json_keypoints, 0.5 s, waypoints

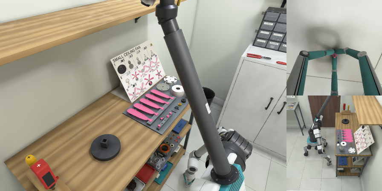R 371 -387 14, 0 0 -100, -96 28 0, 6, tips 0 -6 198, 6 4 199, -13 8 200. Base. Camera 160 409 1544, 52 -59 -61, -75 -66 0
{"arm": {"points": [371.5, -386.9, 133.9, 384.1, -390.6, 13.9, 358.8, -383.2, 13.9], "thumb": [0.0, -6.2, 198.4], "index": [6.2, 3.9, 198.7], "middle": [-12.9, 8.2, 199.6]}, "base": [0.0, 0.0, 0.000]}

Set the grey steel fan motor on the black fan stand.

{"arm": {"points": [361.6, -388.4, 169.9, 371.2, -391.4, 49.9, 352.0, -385.8, 49.9], "thumb": [0.0, -0.2, 196.4], "index": [-2.8, -0.1, 194.7], "middle": [0.1, 1.2, 194.5]}, "base": [0.0, 0.1, 0.000]}
